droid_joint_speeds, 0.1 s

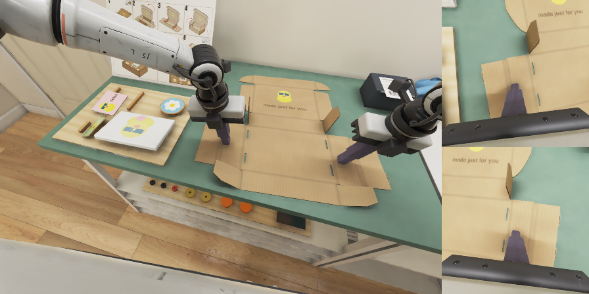R joints 86 62 -94 106 -97 71 -132, 488 -279 797, 19 12 -97, -4 -99 -13, 0. L joints 109 20 -124 96 -80 51 -112, 504 54 797, 17 -15 -97, -5 -99 14, 0. Torso joints 273. Base. Head 9 53. Camera 143 11 1234, 60 10 -79, 16 -99 0

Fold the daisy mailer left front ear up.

[0.01, -0.02, 0.00, 0.08, -0.02, 0.02, 0.10, 1.00, -0.01, 0.05, -0.01, 0.01, -0.01, 0.00, -0.04, 1.00, -0.006, 0.000, 0.000, 0.00, 0.00, 0.00]
